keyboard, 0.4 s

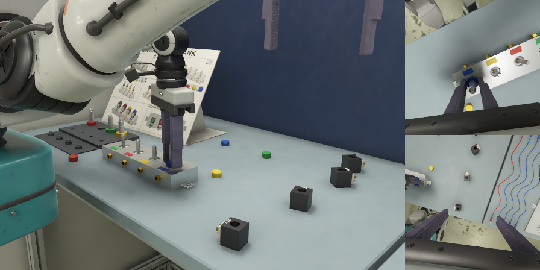R 160 30 566, 0 100 0, 80 0 -61, 128. L -65 300 827, 0 100 1, -47 0 88, 31. Base. Camera 339, 0 28 96, 100 -1 0

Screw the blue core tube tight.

L> w1 e12 x30
